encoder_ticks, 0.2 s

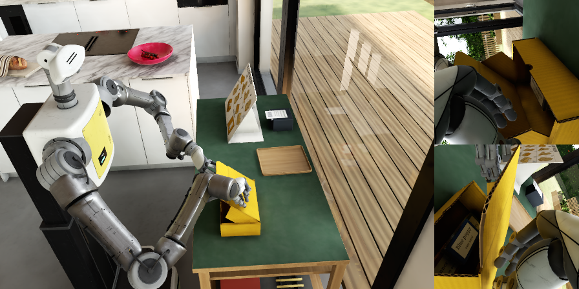R joints 38 40 -44 114 54 -62 -27, 630 -83 971, 37 0 -93, 11 99 4, 8, tips 17 39 134, 26 65 137, 7 62 135, -11 43 72. L joints 23 52 -66 124 -23 -34 5, 545 105 957, 86 0 -50, -5 100 -7, 22, tips 15 -31 134, 26 -70 135, 7 -70 135, -11 -44 76. Torso joints 813. Base. Camera 568 -995 1967, -2 79 -61, 100 -1 -5
2485,2497,1550,3345,2661,1347,1742,8,17,39,134,26,65,137,7,62,135,-11,43,72,2310,2643,1298,3461,1787,1659,2099,22,15,-31,134,26,-70,135,7,-70,135,-11,-44,76,813,0,0,2048

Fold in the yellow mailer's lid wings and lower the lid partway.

2486,2498,1549,3338,2681,1340,1743,9,16,39,135,27,66,137,7,61,135,-11,43,72,2276,2699,1318,3491,1766,1687,2123,22,15,-31,134,26,-70,135,7,-70,135,-11,-44,71,812,0,0,2048
